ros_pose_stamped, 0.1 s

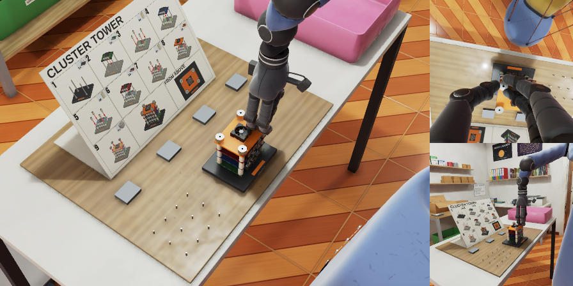R 534 -99 135, -1 4 -100, -43 90 4, 4, tips 0 -14 178, 15 11 179, -15 14 180. Camera -79 463 1088, 51 -35 -78, -57 -82 0
pose: {position: {x: 0.5340, y: -0.0991, z: 0.1352}, orientation: {x: 0.221, y: -0.975, z: -0.022, w: 0.002}}
gripper: {position: 0.0045}
thumb: {thumb_x: 0.0000, thumb_y: -0.0142, thumb_z: 0.1777}
index: {index_x: 0.0152, index_y: 0.0114, index_z: 0.1791}
middle: {middle_x: -0.0152, middle_y: 0.0142, middle_z: 0.1802}

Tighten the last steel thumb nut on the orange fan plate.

pose: {position: {x: 0.5328, y: -0.0980, z: 0.1340}, orientation: {x: 0.152, y: -0.988, z: -0.023, w: 0.001}}
gripper: {position: 0.0000}
thumb: {thumb_x: 0.0000, thumb_y: 0.0017, thumb_z: 0.1708}
index: {index_x: 0.0152, index_y: 0.0020, index_z: 0.1756}
middle: {middle_x: -0.0152, middle_y: 0.0040, middle_z: 0.1767}
